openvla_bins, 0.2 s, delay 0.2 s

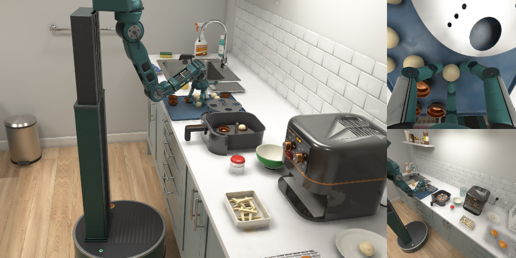R 32 -146 2227, -5 90 44, -30 40 -86, 39, tips 0 -28 152, 24 14 152, -24 14 153. Base. Camera 878, 5 -90 -44

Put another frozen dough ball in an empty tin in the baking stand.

128 128 128 128 128 128 58 128 131 128 126 127 129 130 127 128 128 128 128
